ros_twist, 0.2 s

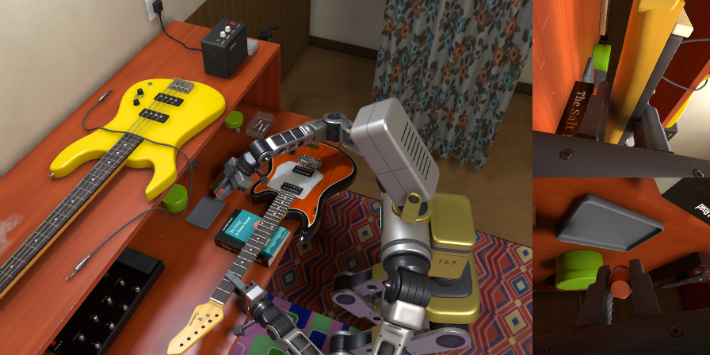R 617 -172 85, 63 35 -69, -49 87 -1, 18. L 518 145 85, 78 -63 -1, -3 -5 100, 22. Base. Camera 263 916 1368, 12 -67 -73, -99 -15 -3

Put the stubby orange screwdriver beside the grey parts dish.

right_twist: {linear: {x: 0.118, y: 0.037, z: -0.049}, angular: {x: 0.00, y: -0.04, z: 1.07}}
right_gripper: {position: 0.010}
left_twist: {linear: {x: 0.000, y: 0.000, z: 0.000}, angular: {x: 0.00, y: 0.00, z: 0.00}}
left_gripper: {position: 0.000}
cmd_vel: {linear: {x: 0.000, y: 0.000}, angular: {z: 0.00}}
